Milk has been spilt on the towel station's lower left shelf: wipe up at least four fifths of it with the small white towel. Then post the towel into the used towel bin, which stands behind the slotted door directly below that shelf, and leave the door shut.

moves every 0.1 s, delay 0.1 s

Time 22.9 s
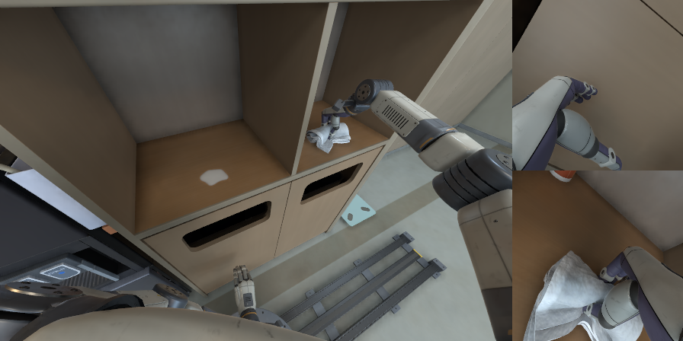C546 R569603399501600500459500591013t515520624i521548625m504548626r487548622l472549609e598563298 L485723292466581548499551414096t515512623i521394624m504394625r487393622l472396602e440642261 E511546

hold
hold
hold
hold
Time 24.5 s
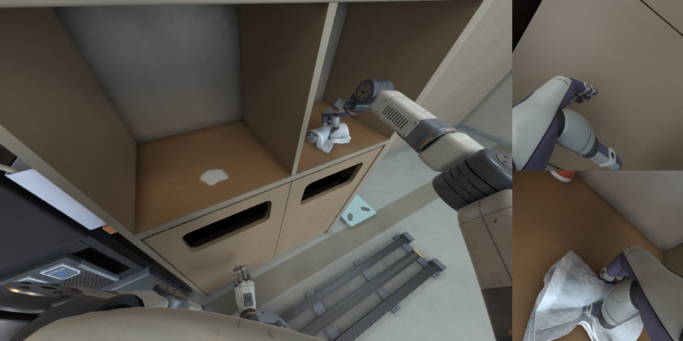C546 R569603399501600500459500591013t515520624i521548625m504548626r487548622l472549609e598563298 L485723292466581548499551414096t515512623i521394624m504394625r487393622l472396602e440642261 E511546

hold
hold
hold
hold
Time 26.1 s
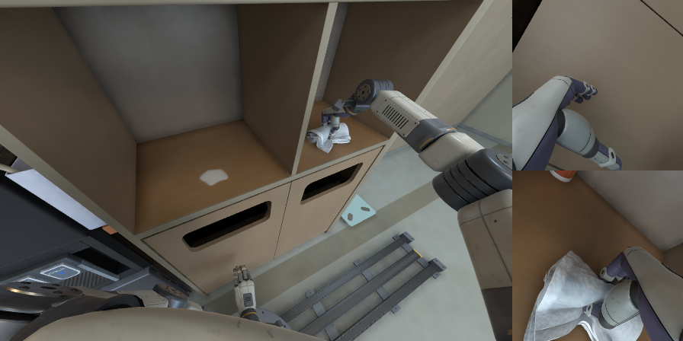C546 R569603399501600500459500591013t515520624i521548625m504548626r487548622l472549609e598563298 L485723292466581548499551414096t515512623i521394624m504394625r487393622l472396602e440642261 E511546

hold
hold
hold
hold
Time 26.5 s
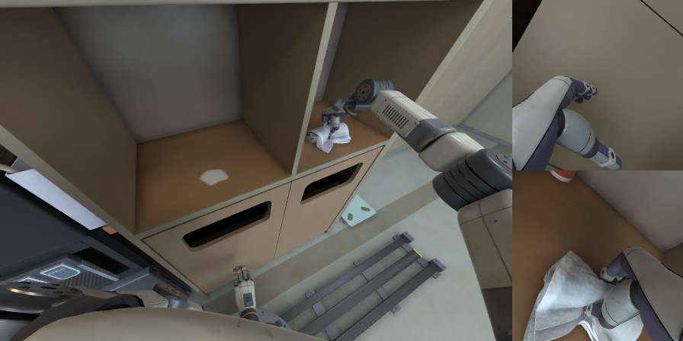C546 R569603399501600500459500591013t515520624i521548625m504548626r487548622l472549609e598563298 L485723292466581548499551414096t515512623i521394624m504394625r487393622l472396602e440642261 E511546

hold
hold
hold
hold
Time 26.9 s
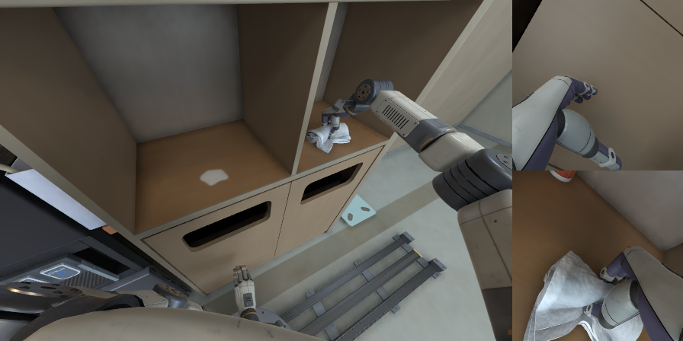C546 R569603399501600500459500591013t515520624i521548625m504548626r487548622l472549609e598563298 L485723292466581548499551414096t515512623i521394624m504394625r487393622l472396602e440642261 E511546

R500489497
R500477491
R497467478499500500500
R494466464498499499500
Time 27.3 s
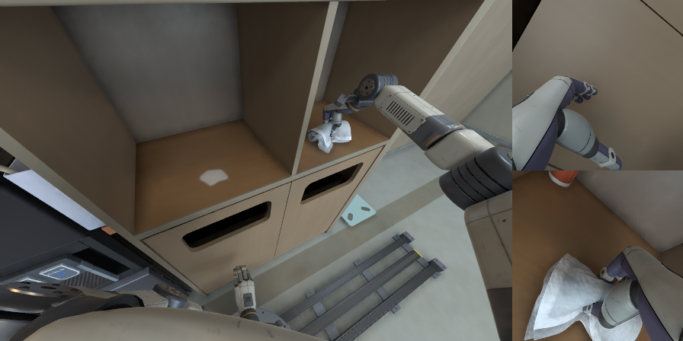C546 R569598396501600500459500591013t515521624i521549625m504548626r487548622l472549609e599561297 L485723291466581548499551414096t515512623i521394624m504394625r487393622l472396602e440642261 E511546

R490473452498498499500
R487486445497497499500e535493471
R485499442496497499500e532498472
R483504442496497499500e527499474
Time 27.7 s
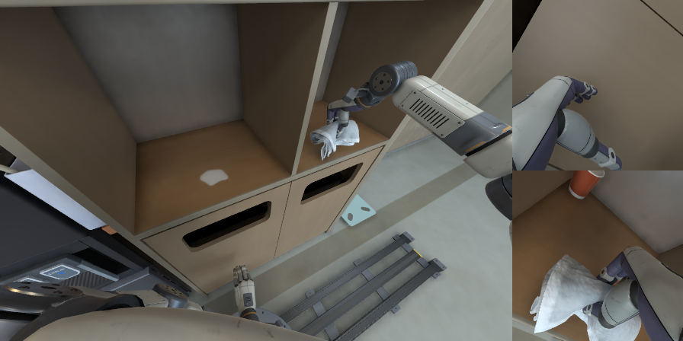C546 R565589378502600498457503590013t515521624i521549625m504548626r487548622l472549609e611558288 L485723292466581548499551414096t515512623i521394624m504394625r487393622l472396602e440642261 E511546

R481506441496497499500e523501476
R479505440496497499500e521500476
R476504440497497499500e517500480
R474502441497497500500e514499482
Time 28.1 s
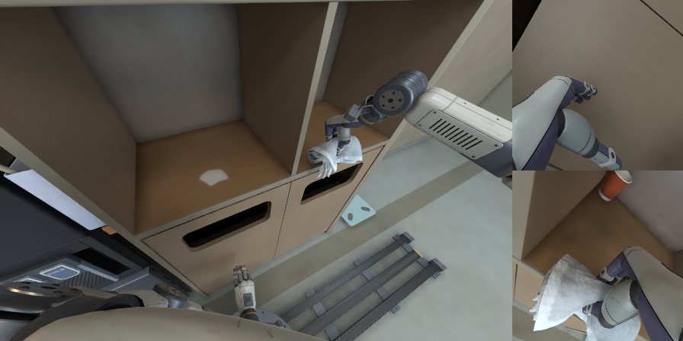C546 R558591356504600494454507588013t515521624i521549625m504548626r487548622l472549609e621557278 L485723292466581548499551414096t515512623i521394624m504394625r487393622l472396602e440642261 E511546

R470500443498497500500e509495487
R467498445498498500500
R460497450498497500500
R454498456499497500500
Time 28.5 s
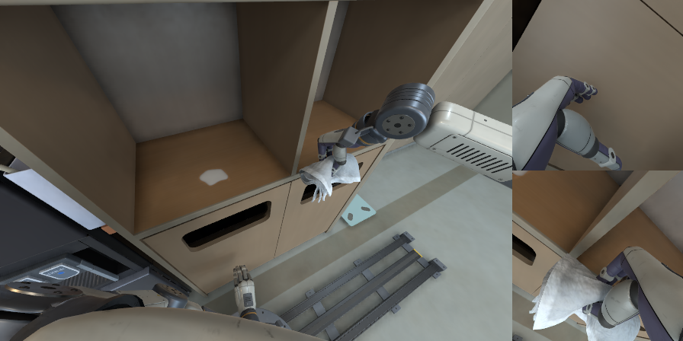C546 R546591335504600493451508587013t516521624i521549625m504548626r487548622l472549609e625556273 L484722292466581548499551414096t515512623i521394624m504394625r487393622l472396602e440642261 E511546

R447500465499496500500
R442503474499496501500
R439504485499496501500
R436503493500497501500
